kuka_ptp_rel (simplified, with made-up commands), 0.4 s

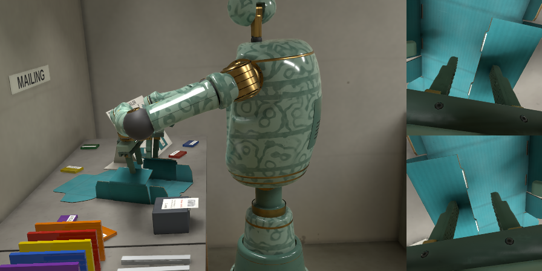R joints 71 19 -83 87 100 -89 92, 466 -8 124, 2 26 -97, 0 97 26, 50. L joints 72 35 -83 93 107 -88 80, 471 121 125, -1 -25 -97, 1 97 -25, 50. Torso joints 433. Base. Camera -268 1458 634, 32 -91 -26, -95 -32 -5

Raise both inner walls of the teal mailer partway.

R: PTP_REL {A1 7.43, A2 5.90, A3 -1.30, A4 6.58, A5 8.99, A6 -8.83, A7 4.69}
R: GRIP(60.1)
L: PTP_REL {A1 7.29, A2 5.38, A3 -1.21, A4 3.91, A5 7.45, A6 -9.13, A7 2.93}
L: GRIP(60.6)
